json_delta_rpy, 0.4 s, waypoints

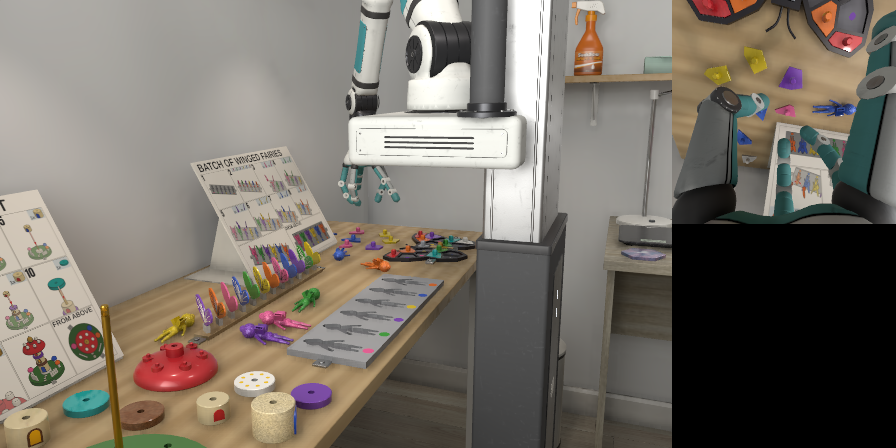R 363 -329 130, 0 0 -100, 67 75 0, 51, tips 0 -41 147, 113 -37 129, 17 24 147, -17 24 147, -113 -37 129. Base. Camera -257 1154 407, 42 -88 -21, -91 -42 -2

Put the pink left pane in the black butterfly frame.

{"arm": {"position": {"x": 27.4, "y": 9.7, "z": -15.1}, "rotation": {"roll": 0.1, "pitch": 0.3, "yaw": 10.5}, "grip": 0.17, "thumb": {"thumb_x": 0.0, "thumb_y": 18.4, "thumb_z": -0.5}, "index": {"index_x": 0.1, "index_y": 0.1, "index_z": -0.1}, "middle": {"middle_x": -6.5, "middle_y": -8.9, "middle_z": -0.4}, "ring": {"ring_x": 6.5, "ring_y": -8.9, "ring_z": -0.4}, "little": {"little_x": 0.2, "little_y": 0.3, "little_z": 0.6}}, "base": {"forward": 0.0, "left": 0.1, "turn_left": 0.0}}
